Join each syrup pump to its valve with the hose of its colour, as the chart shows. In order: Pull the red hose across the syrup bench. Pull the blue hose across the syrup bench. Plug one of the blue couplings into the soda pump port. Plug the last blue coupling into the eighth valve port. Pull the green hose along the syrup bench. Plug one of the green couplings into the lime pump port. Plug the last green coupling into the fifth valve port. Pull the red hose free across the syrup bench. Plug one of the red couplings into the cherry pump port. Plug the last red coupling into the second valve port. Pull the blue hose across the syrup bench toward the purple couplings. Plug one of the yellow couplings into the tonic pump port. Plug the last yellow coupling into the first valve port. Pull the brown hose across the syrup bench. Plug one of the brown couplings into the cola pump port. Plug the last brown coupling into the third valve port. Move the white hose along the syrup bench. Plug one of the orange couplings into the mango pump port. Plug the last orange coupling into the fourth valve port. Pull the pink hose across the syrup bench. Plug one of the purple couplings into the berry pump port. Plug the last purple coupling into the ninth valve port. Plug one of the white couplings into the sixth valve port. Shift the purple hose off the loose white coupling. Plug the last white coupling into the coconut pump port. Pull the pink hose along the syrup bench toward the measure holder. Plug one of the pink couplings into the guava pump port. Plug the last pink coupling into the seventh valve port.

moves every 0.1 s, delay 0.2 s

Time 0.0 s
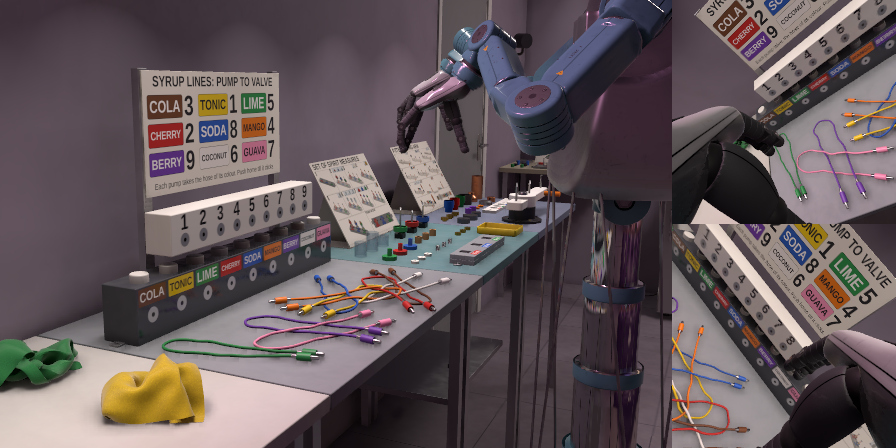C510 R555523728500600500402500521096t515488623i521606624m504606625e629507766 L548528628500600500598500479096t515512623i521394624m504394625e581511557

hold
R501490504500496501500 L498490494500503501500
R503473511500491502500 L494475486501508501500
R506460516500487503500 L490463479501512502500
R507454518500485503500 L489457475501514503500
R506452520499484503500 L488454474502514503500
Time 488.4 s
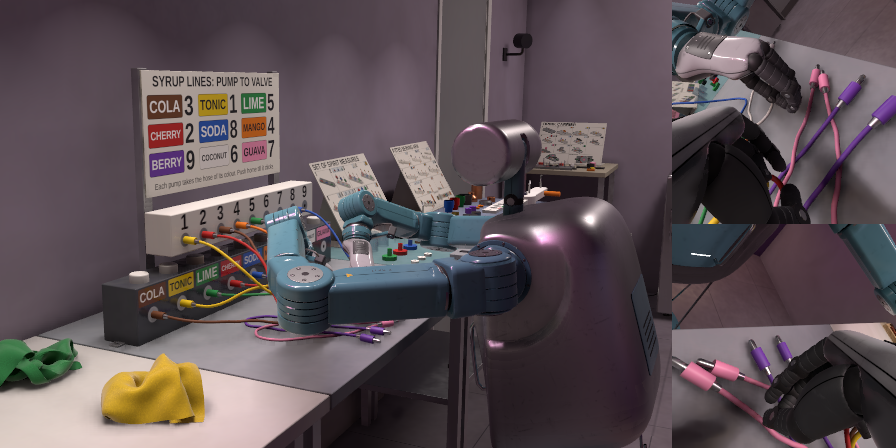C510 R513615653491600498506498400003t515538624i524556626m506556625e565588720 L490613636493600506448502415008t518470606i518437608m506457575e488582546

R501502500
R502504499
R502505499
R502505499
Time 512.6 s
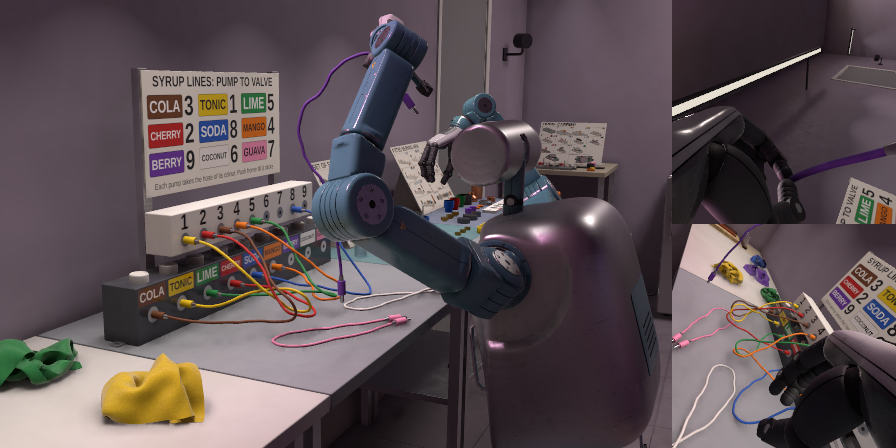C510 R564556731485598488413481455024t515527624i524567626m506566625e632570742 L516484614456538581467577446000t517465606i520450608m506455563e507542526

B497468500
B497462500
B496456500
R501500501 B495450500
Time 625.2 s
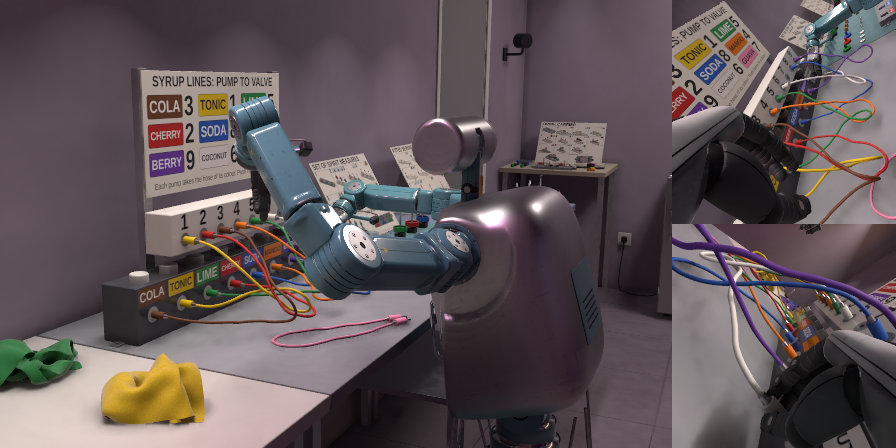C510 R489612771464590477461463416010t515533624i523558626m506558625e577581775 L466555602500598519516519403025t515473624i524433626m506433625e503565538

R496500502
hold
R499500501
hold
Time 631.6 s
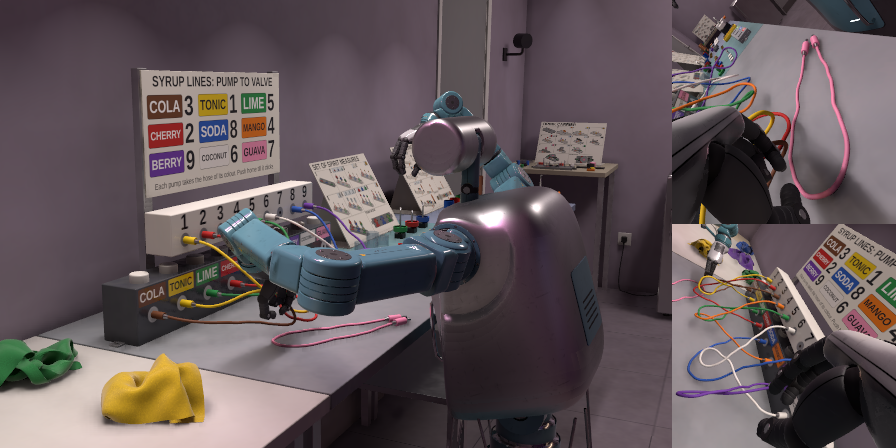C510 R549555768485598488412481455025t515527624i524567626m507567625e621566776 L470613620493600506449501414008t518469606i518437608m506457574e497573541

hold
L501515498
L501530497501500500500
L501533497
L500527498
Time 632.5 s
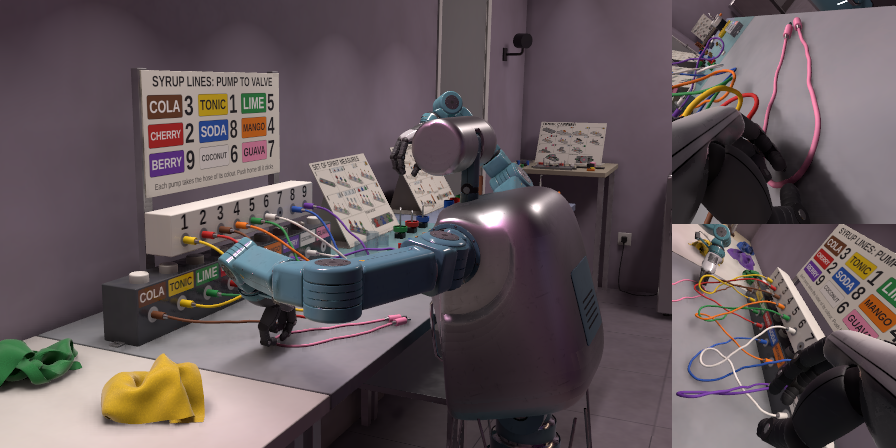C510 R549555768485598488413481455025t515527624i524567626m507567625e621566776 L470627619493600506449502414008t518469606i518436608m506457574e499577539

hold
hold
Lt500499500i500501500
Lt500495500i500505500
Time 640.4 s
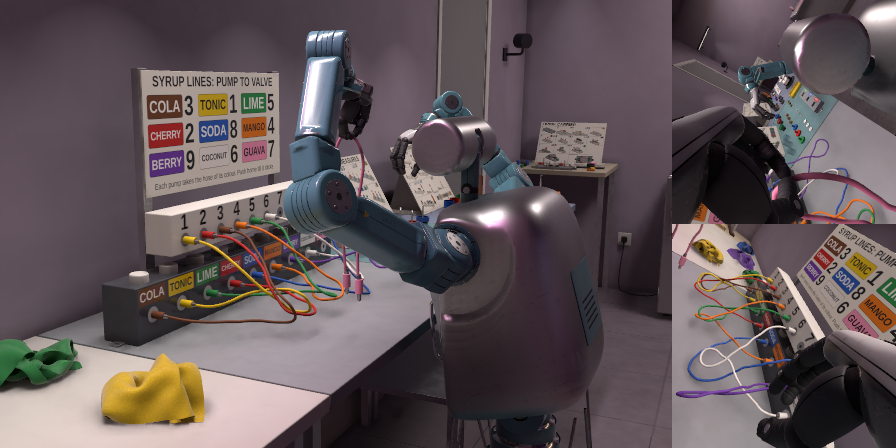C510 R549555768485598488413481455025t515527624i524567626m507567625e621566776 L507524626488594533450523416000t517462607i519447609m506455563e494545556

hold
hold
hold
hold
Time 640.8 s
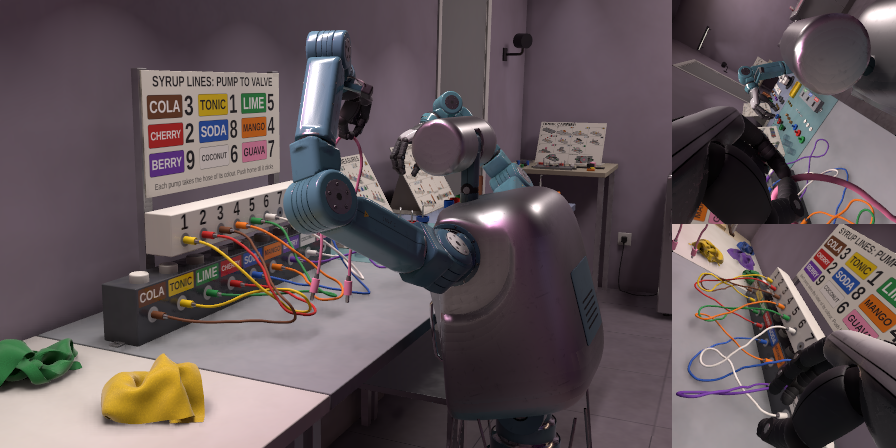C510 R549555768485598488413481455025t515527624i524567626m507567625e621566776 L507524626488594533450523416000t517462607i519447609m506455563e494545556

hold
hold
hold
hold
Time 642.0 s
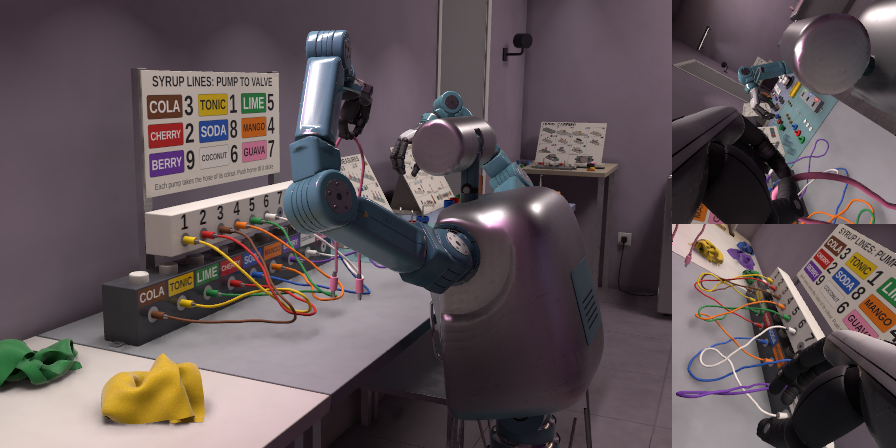C510 R549555768485598488413481455025t515527624i524567626m507567625e621566776 L507524626488594533450523416000t517462607i519447609m506455563e494545556

hold
hold
hold
hold
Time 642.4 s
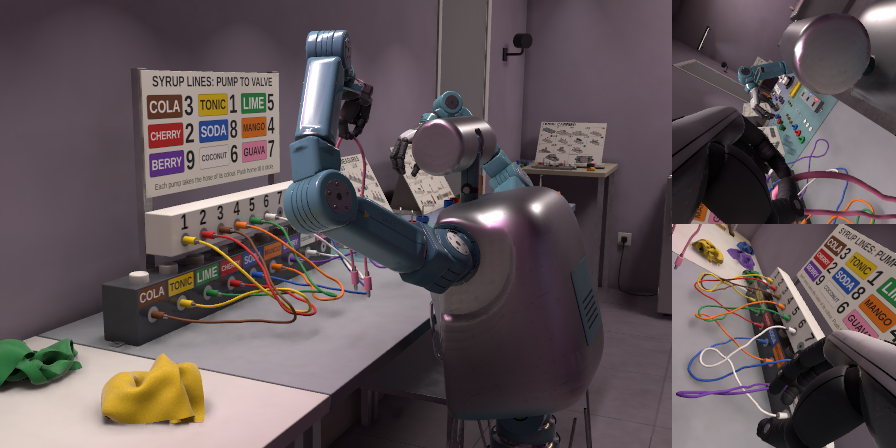C510 R549555768485598488413481455025t515527624i524567626m507567625e621566776 L507524626488594533450523416000t517462607i519447609m506455563e494545556

hold
hold
hold
hold
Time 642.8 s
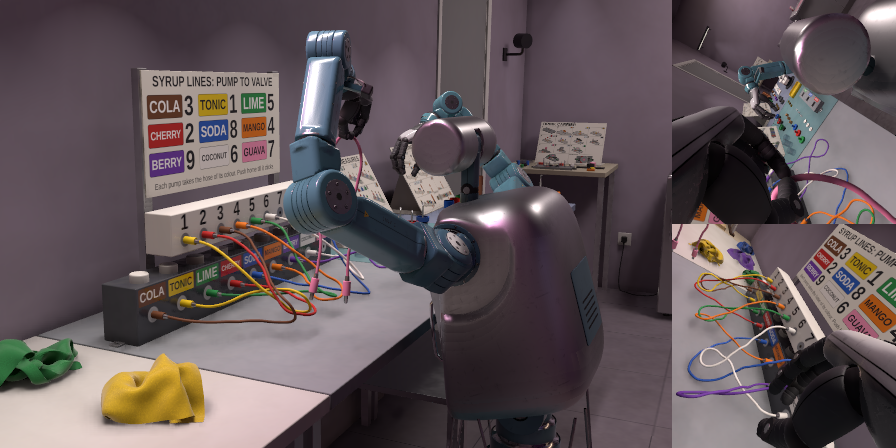C510 R549555768485598488413481455025t515527624i524567626m507567625e621566776 L507524626488594533450523416000t517462607i519447609m506455563e494545556

hold
hold
hold
hold
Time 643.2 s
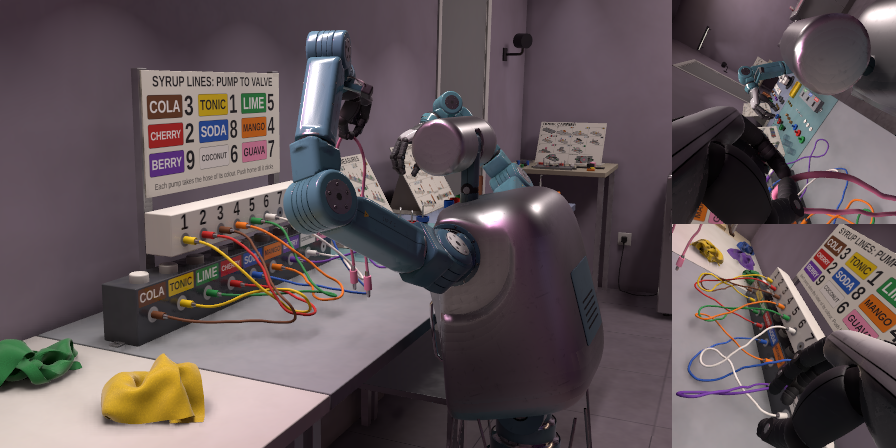C510 R549555768485598488413481455025t515527624i524567626m507567625e621566776 L507524626488594533450523416000t517462607i519447609m506455563e494545556

hold
hold
hold
hold
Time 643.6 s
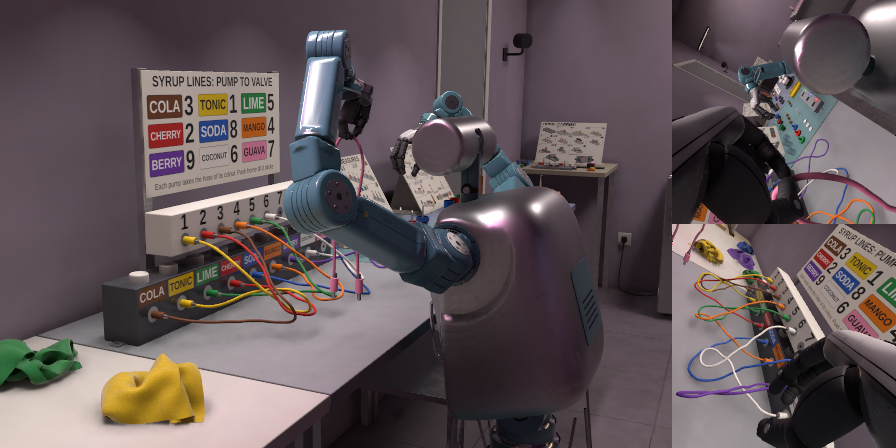C510 R549555768485598488413481455025t515527624i524567626m507567625e621566776 L507524626488594533450523416000t517462607i519447609m506455563e494545556

hold
hold
hold
hold
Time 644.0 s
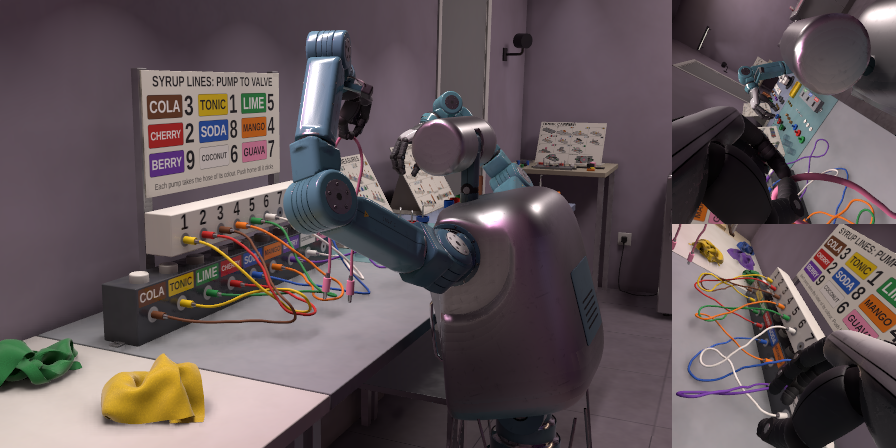C510 R549555768485598488413481455025t515527624i524567626m507567625e621566776 L507524626488594533450523416000t517462607i519447609m506455563e494545556

hold
hold
hold
hold
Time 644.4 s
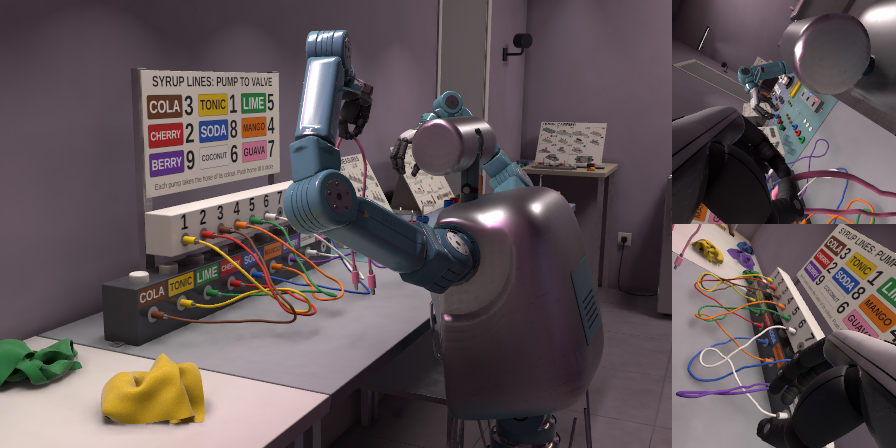C510 R549555768485598488413481455025t515527624i524567626m507567625e621566776 L507524626488594533450523416000t517462607i519447609m506455563e494545556

hold
hold
hold
hold
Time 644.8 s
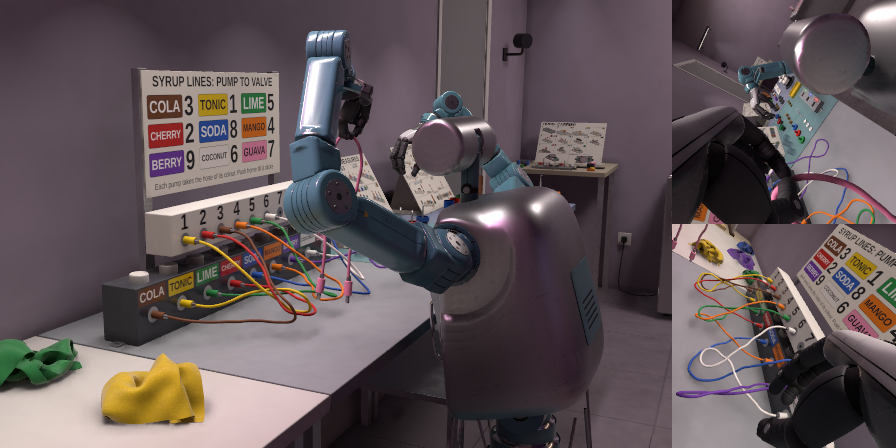C510 R549555768485598488413481455025t515527624i524567626m507567625e621566776 L507524626488594533450523416000t517462607i519447609m506455563e494545556

hold
hold
hold
hold
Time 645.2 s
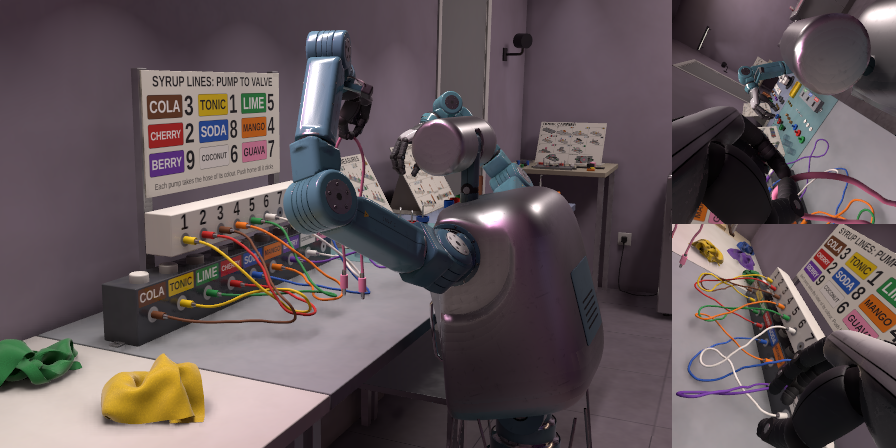C510 R549555768485598488413481455025t515527624i524567626m507567625e621566776 L507524626488594533450523416000t517462607i519447609m506455563e494545556

hold
hold
hold
hold
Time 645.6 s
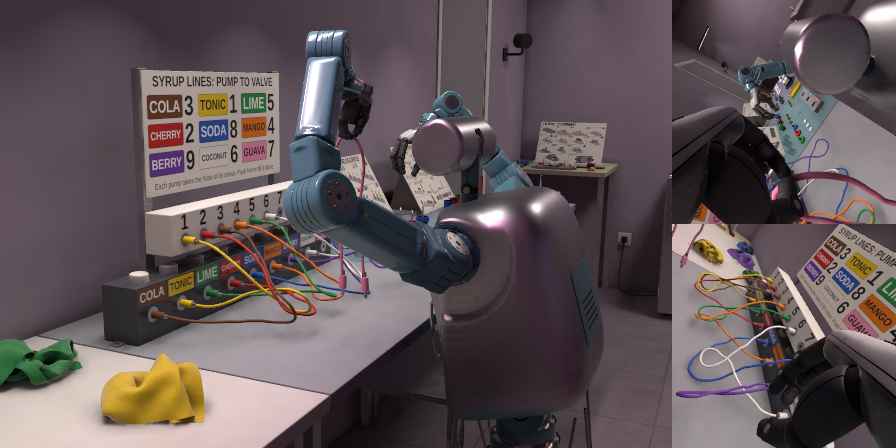C510 R549555768485598488413481455025t515527624i524567626m507567625e621566776 L507524626488594533450523416000t517462607i519447609m506455563e494545556

hold
hold
hold
hold
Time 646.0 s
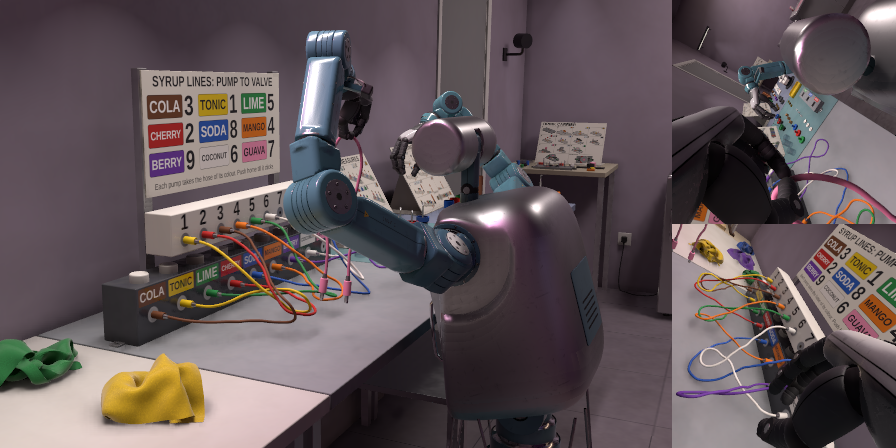C510 R549555768485598488413481455025t515527624i524567626m507567625e621566776 L507524626488594533450523416000t517462607i519447609m506455563e494545556

hold
hold
hold
hold
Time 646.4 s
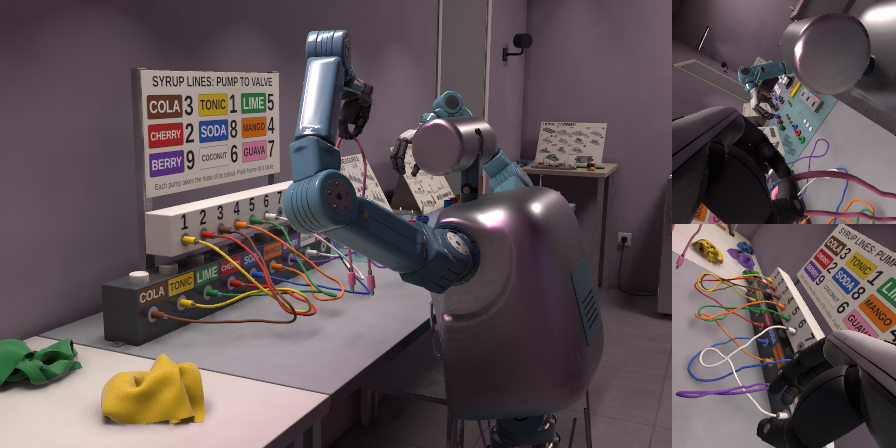C510 R549555768485598488413481455025t515527624i524567626m507567625e621566776 L507524626488594533450523416000t517462607i519447609m506455563e494545556

hold
hold
hold
hold
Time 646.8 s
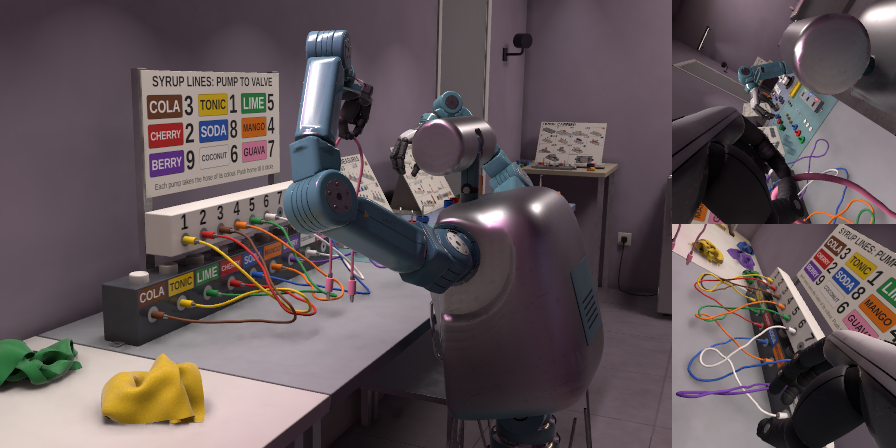C510 R549555768485598488413481455025t515527624i524567626m507567625e621566776 L507524626488594533450523416000t517462607i519447609m506455563e494545556

hold
hold
hold
hold
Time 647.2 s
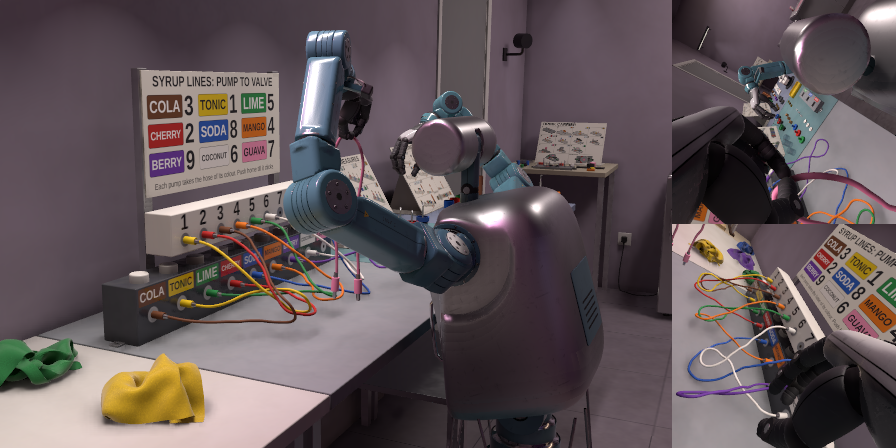C510 R549555768485598488413481455025t515527624i524567626m507567625e621566776 L507524626488594533450523416000t517462607i519447609m506455563e494545556

hold
hold
hold
hold
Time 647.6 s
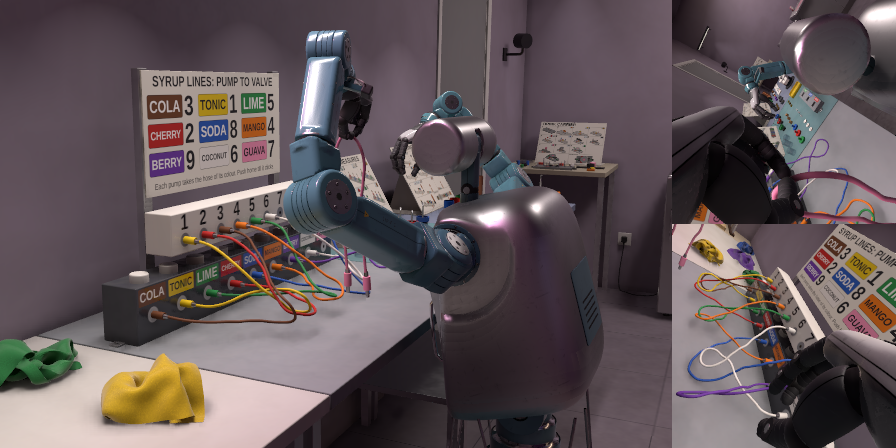C510 R549555768485598488413481455025t515527624i524567626m507567625e621566776 L507524626488594533450523416000t517462607i519447609m506455563e494545556

hold
hold
hold
hold
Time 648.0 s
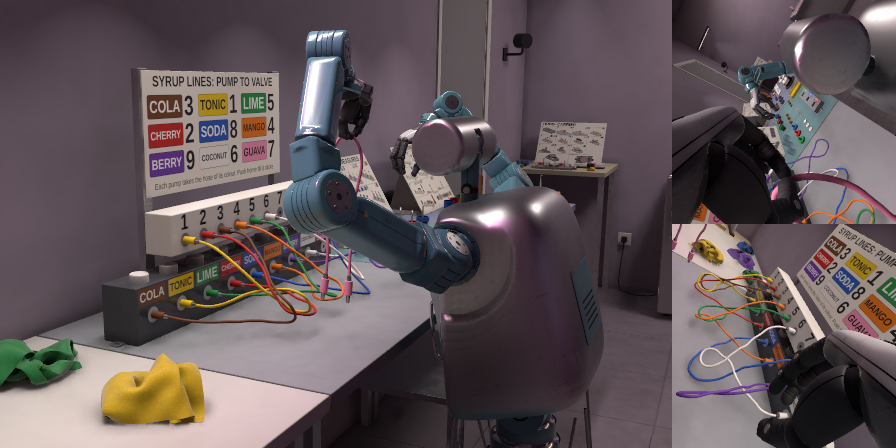C510 R549555768485598488413481455025t515527624i524567626m507567625e621566776 L507524626488594533450523416000t517462607i519447609m506455563e494545556

hold
hold
hold
hold
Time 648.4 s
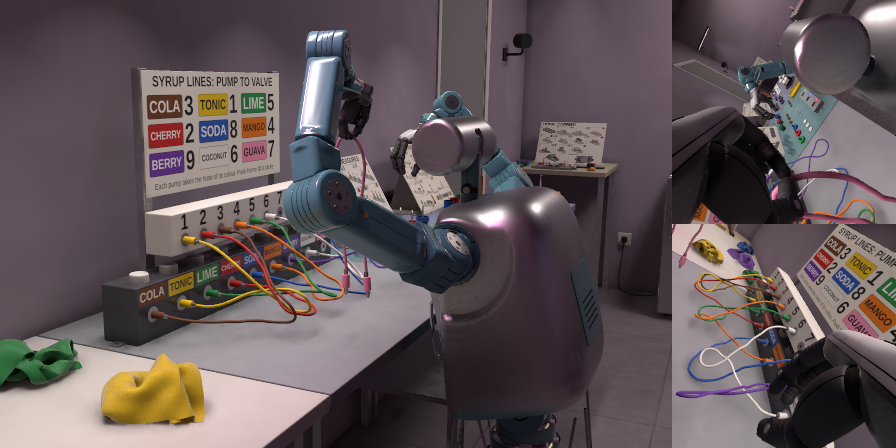C510 R549555768485598488413481455025t515527624i524567626m507567625e621566776 L507524626488594533450523416000t517462607i519447609m506455563e494545556

hold
hold
hold
hold
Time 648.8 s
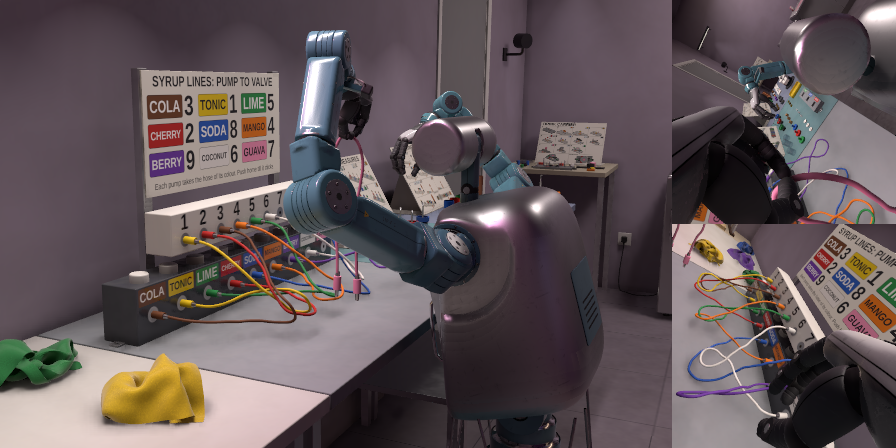C510 R549555768485598488413481455025t515527624i524567626m507567625e621566776 L507524626488594533450523416000t517462607i519447609m506455563e494545556

hold
hold
hold
hold
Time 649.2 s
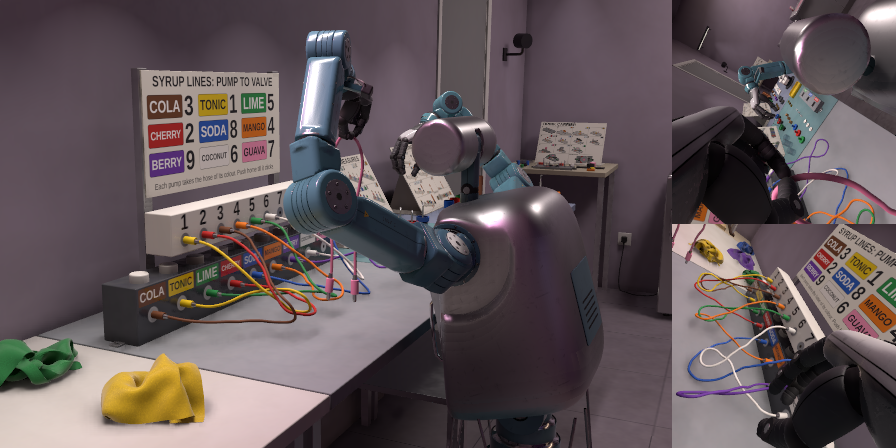C510 R549555768485598488413481455025t515527624i524567626m507567625e621566776 L507524626488594533450523416000t517462607i519447609m506455563e494545556

hold
hold
hold
hold
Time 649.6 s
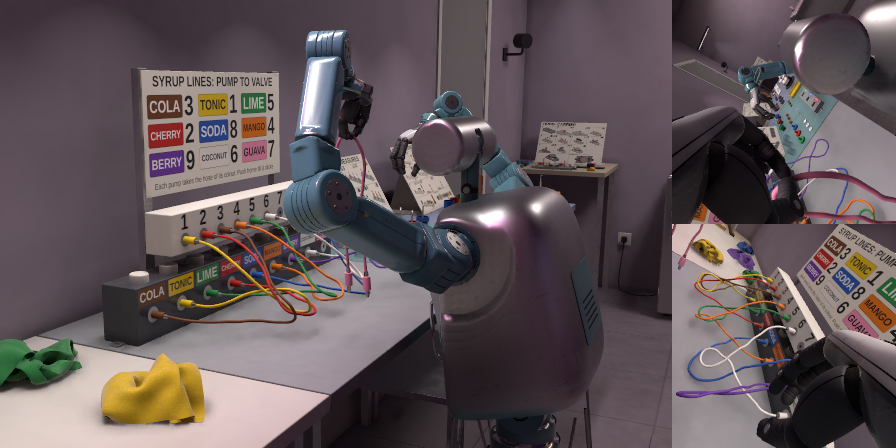C510 R549555768485598488413481455025t515527624i524567626m507567625e621566776 L507524626488594533450523416000t517462607i519447609m506455563e494545556

hold
hold
hold
hold
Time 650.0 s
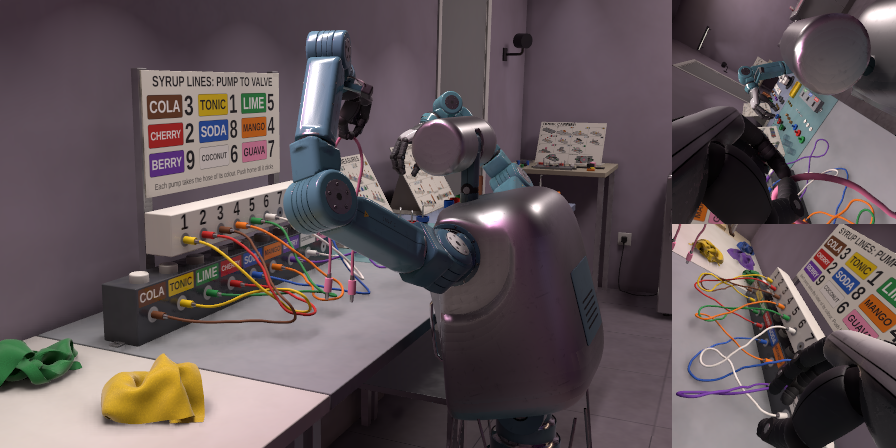C510 R549555768485598488413481455025t515527624i524567626m507567625e621566776 L507524626488594533450523416000t517462607i519447609m506455563e494545556

hold
hold
hold
hold
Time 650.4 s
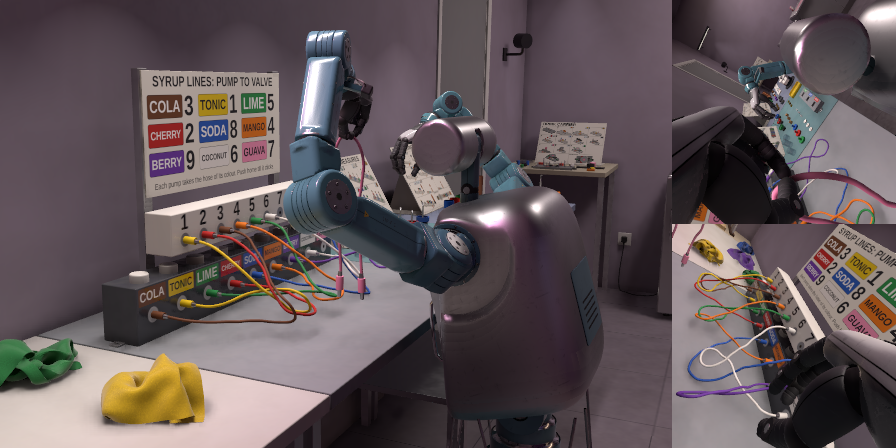C510 R549555768485598488413481455025t515527624i524567626m507567625e621566776 L507524626488594533450523416000t517462607i519447609m506455563e494545556

hold
hold
hold
hold
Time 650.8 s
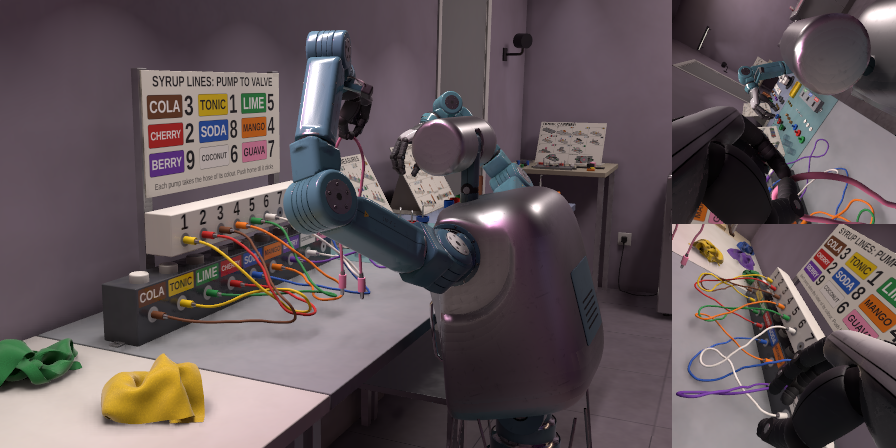C510 R549555768485598488413481455025t515527624i524567626m507567625e621566776 L507524626488594533450523416000t517462607i519447609m506455563e494545556

hold
hold
hold
hold
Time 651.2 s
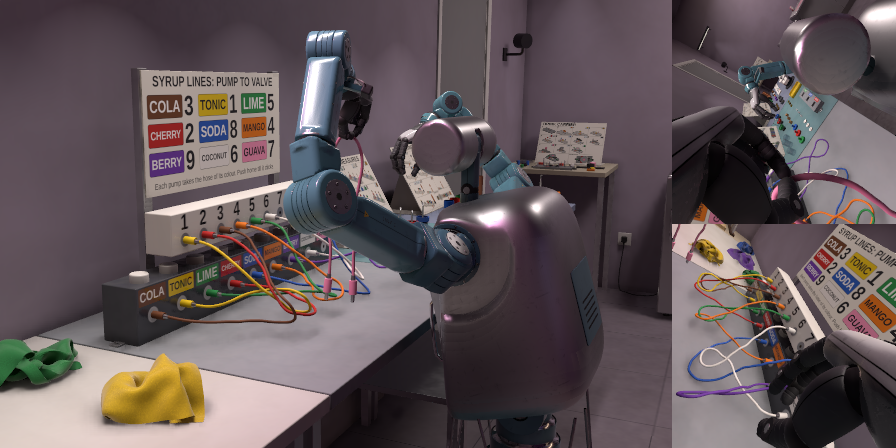C510 R549555768485598488413481455025t515527624i524567626m507567625e621566776 L507524626488594533450523416000t517462607i519447609m506455563e494545556

hold
hold
hold
hold
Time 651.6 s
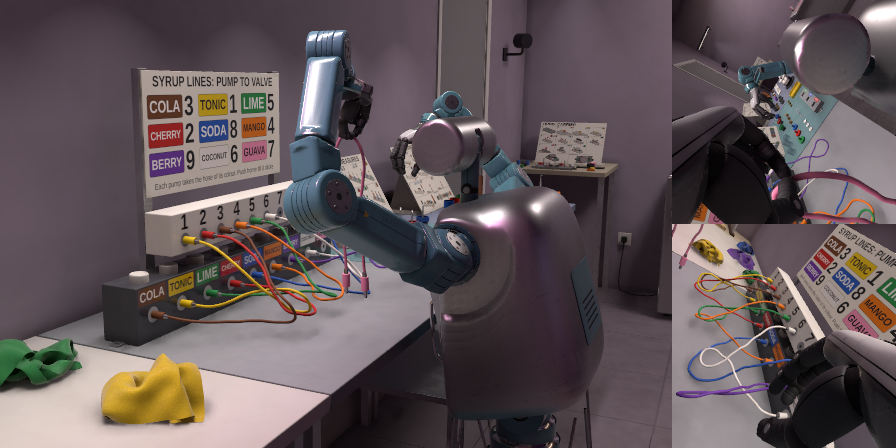C510 R549555768485598488413481455025t515527624i524567626m507567625e621566776 L507524626488594533450523416000t517462607i519447609m506455563e494545556

hold
hold
hold
hold
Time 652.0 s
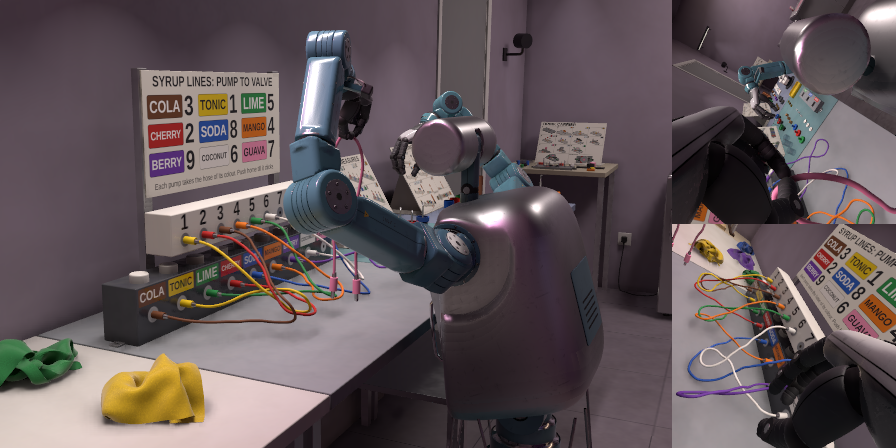C510 R549555768485598488413481455025t515527624i524567626m507567625e621566776 L507524626488594533450523416000t517462607i519447609m506455563e494545556

hold
hold
hold
hold
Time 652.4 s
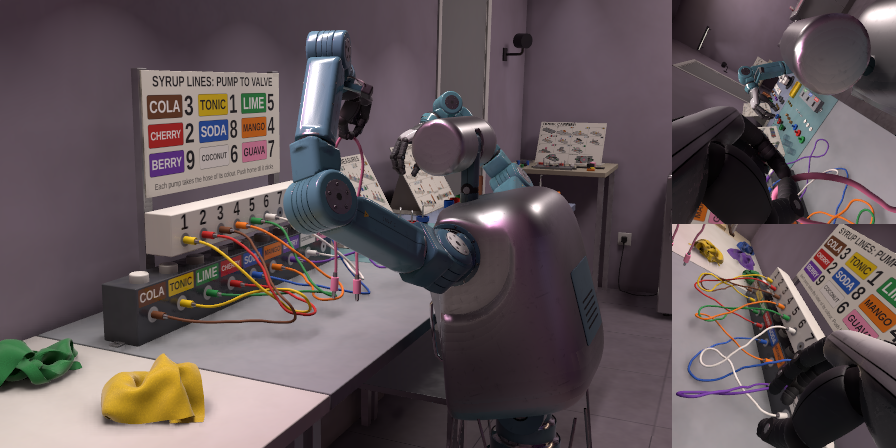C510 R549555768485598488413481455025t515527624i524567626m507567625e621566776 L507524626488594533450523416000t517462607i519447609m506455563e494545556

hold
hold
hold
hold
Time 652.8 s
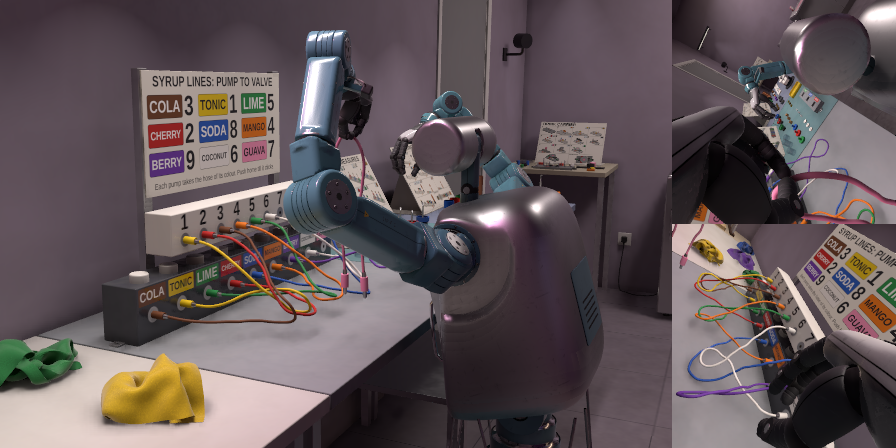C510 R549555768485598488413481455025t515527624i524567626m507567625e621566776 L507524626488594533450523416000t517462607i519447609m506455563e494545556

hold
hold
hold
hold
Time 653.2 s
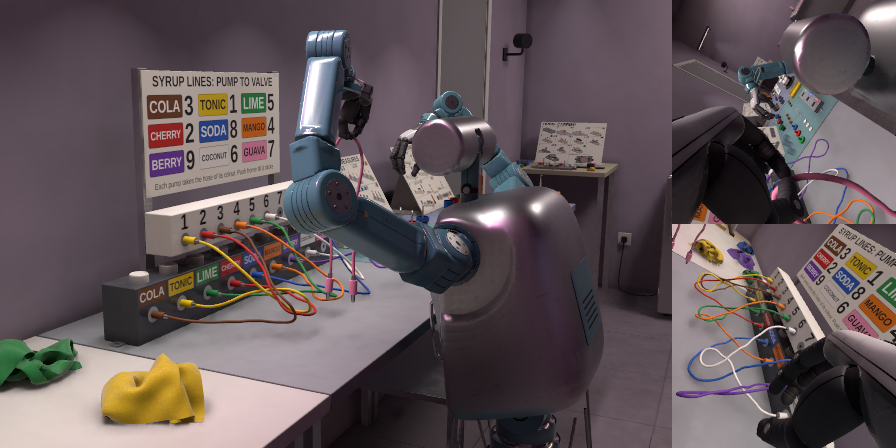C510 R549555768485598488413481455025t515527624i524567626m507567625e621566776 L507524626488594533450523416000t517462607i519447609m506455563e494545556

hold
hold
hold
hold
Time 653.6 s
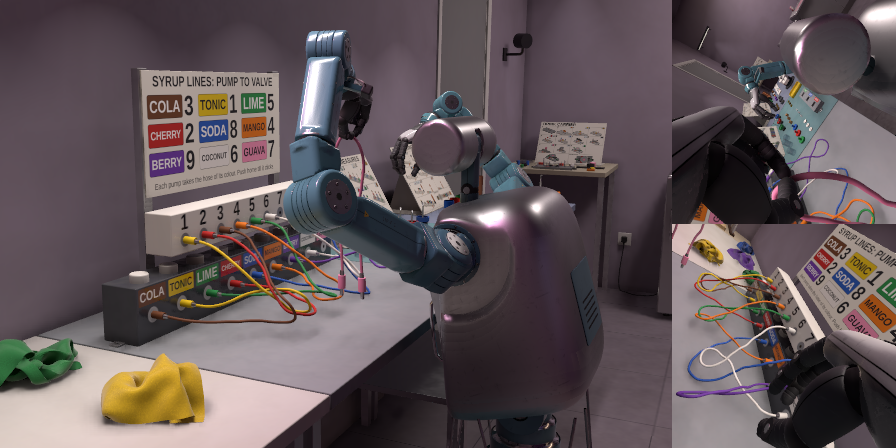C510 R549555768485598488413481455025t515527624i524567626m507567625e621566776 L507524626488594533450523416000t517462607i519447609m506455563e494545556

hold
hold
hold
hold
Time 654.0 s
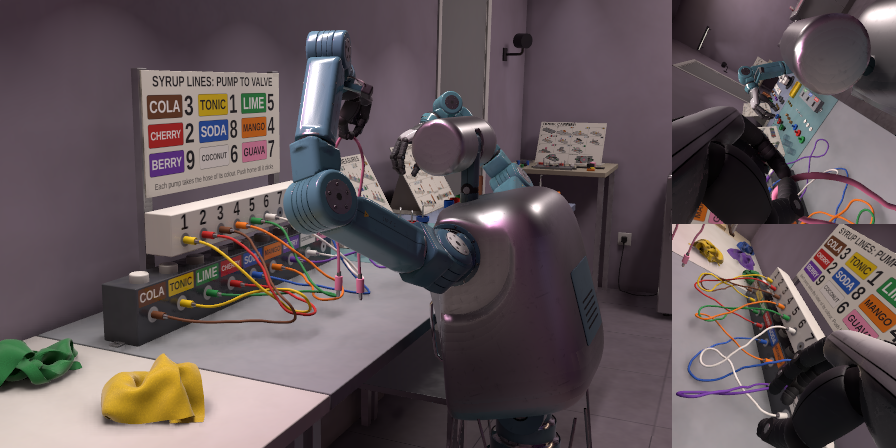C510 R549555768485598488413481455025t515527624i524567626m507567625e621566776 L507524626488594533450523416000t517462607i519447609m506455563e494545556

hold
hold
hold
hold
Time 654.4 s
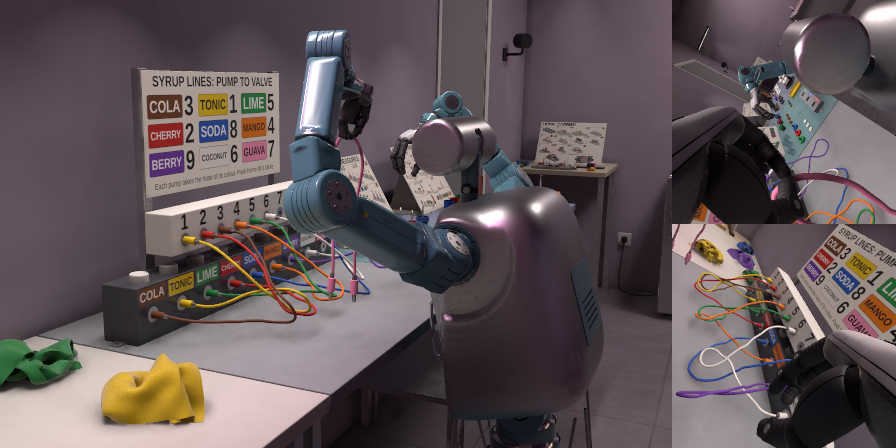C510 R549555768485598488413481455025t515527624i524567626m507567625e621566776 L507524626488594533450523416000t517462607i519447609m506455563e494545556

hold
hold
hold
hold
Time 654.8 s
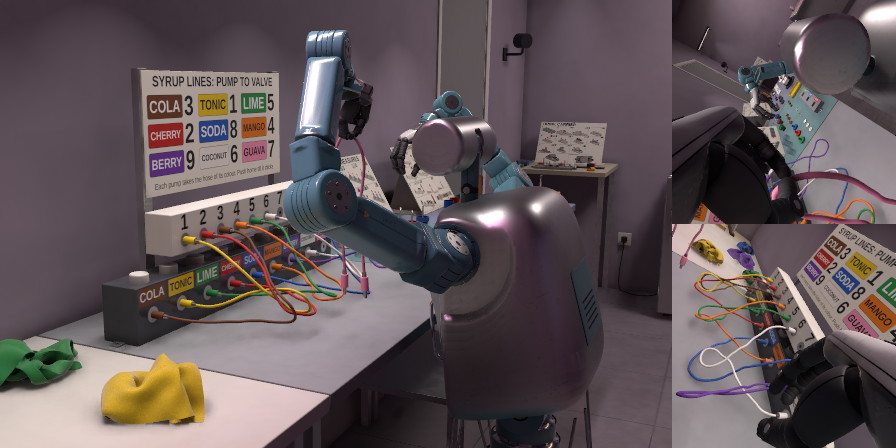C510 R549555768485598488413481455025t515527624i524567626m507567625e621566776 L507524626488594533450523416000t517462607i519447609m506455563e494545556

hold
hold
hold
hold
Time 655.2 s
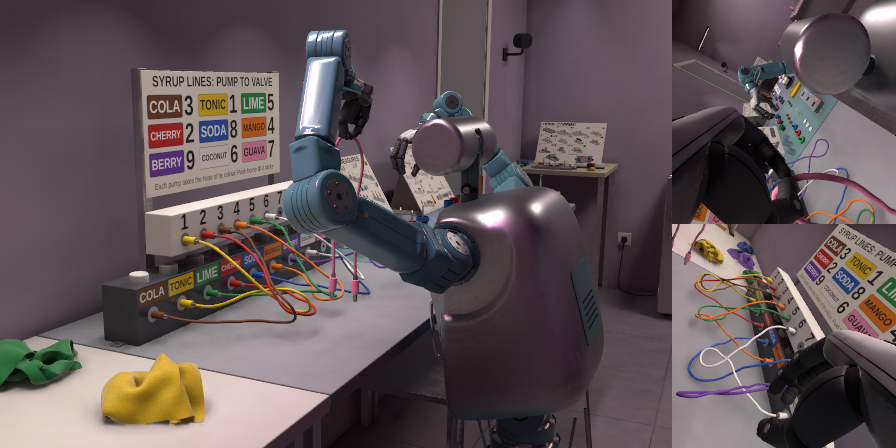C510 R549555768485598488413481455025t515527624i524567626m507567625e621566776 L507524626488594533450523416000t517462607i519447609m506455563e494545556

hold
hold
B499496500
B499486500
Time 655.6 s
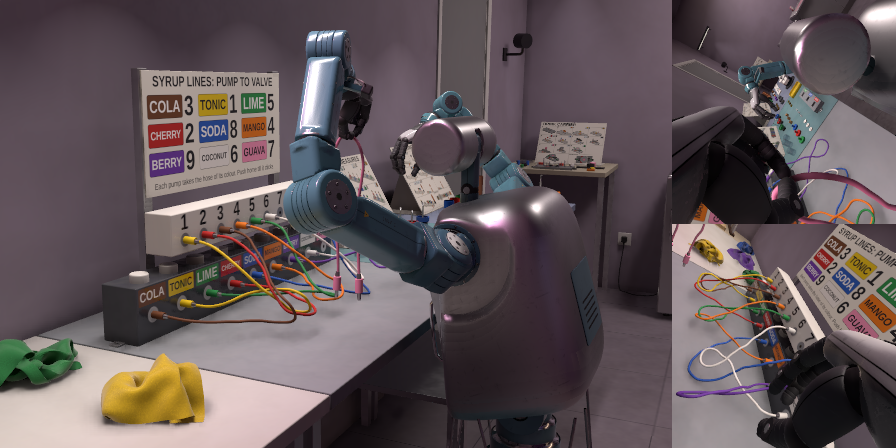C510 R549555768485598488413481455025t515527624i524567626m507567625e621566776 L507524626488594533450523416000t517462607i519447609m506455563e494545556

B500473500
B500461499
B500451499
B500444499
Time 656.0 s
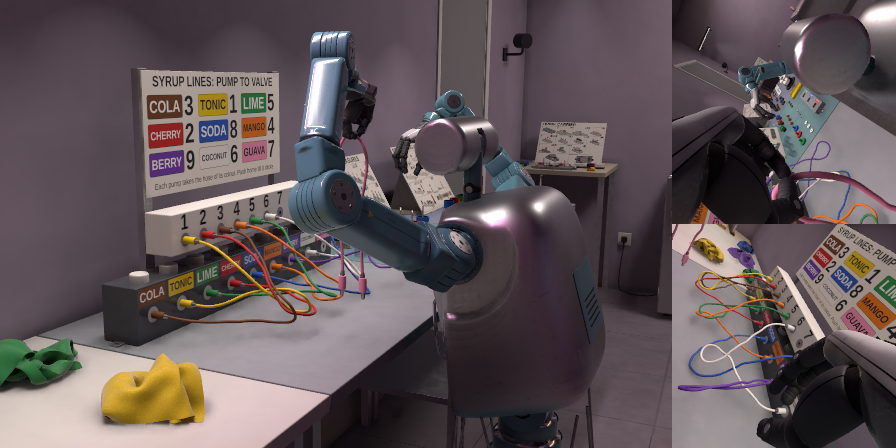C510 R553555775485598488413482455025t515527624i524567626m507567625e626566786 L511524633488594533450523416000t517462607i519447609m506455563e499545566

B500440499
B499439499
B499442499
B500448499
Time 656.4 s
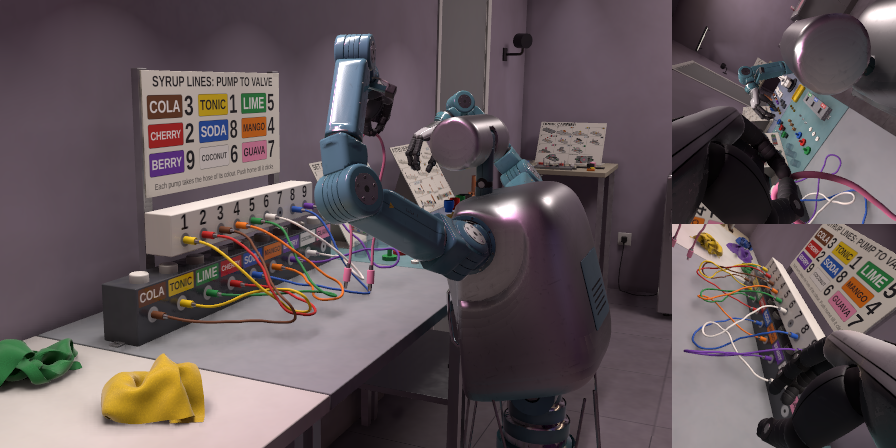C510 R565555798485598488412481456025t515527624i524567626m507567625e639566809 L523524656488594533450523417000t517462607i519447609m506455563e510545589

B500456499
R499500499 B500466499
B500479500
B500492500
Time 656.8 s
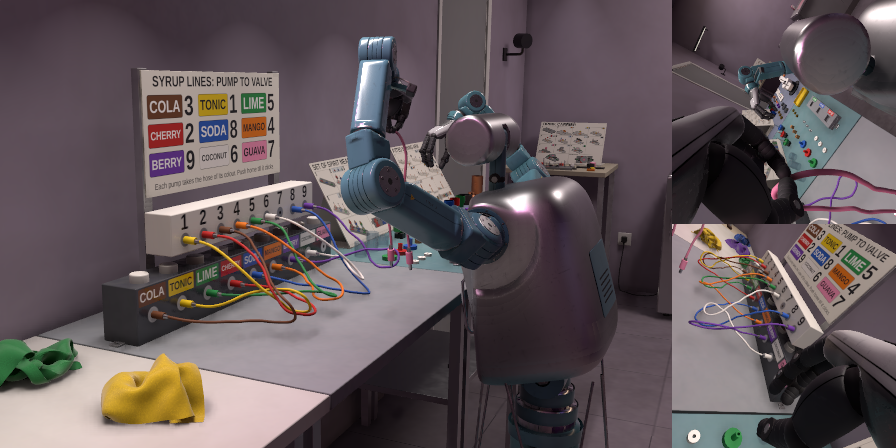C510 R575555818485598488412481456025t515527624i524567626m507567625e648566827 L533524676488594533450523417000t517462607i519447609m506455563e519545608

hold
hold
hold
hold
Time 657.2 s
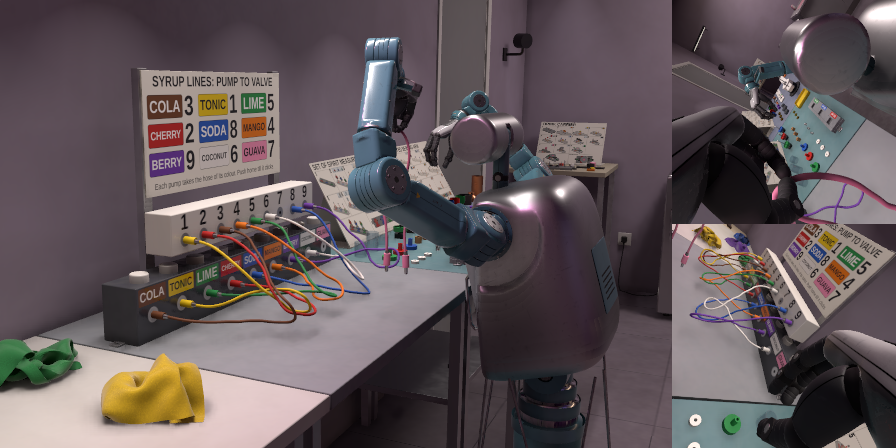C510 R577555821485598488412481456025t515527624i524567626m507567625e649566829 L534524679488594533450523417000t517462607i519447609m506455563e520545609

hold
hold
hold
hold
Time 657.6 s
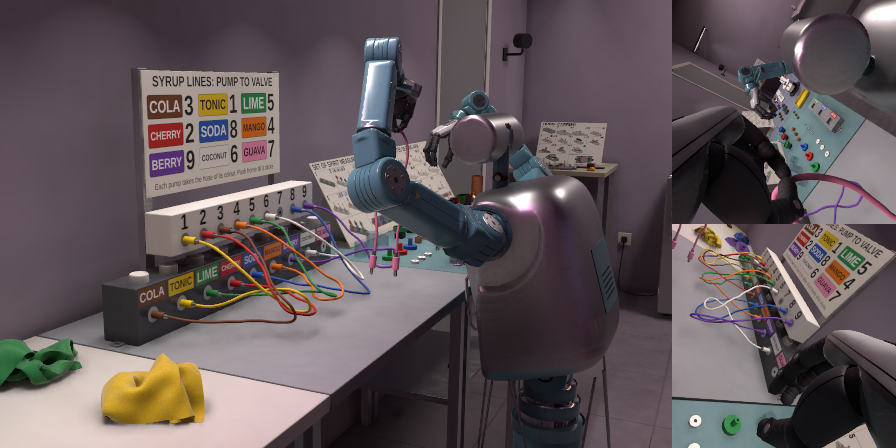C510 R577555821485598488412481456025t515527624i524567626m507567625e649566829 L534524679488594533450523417000t517462607i519447609m506455563e520545609

hold
hold
hold
hold
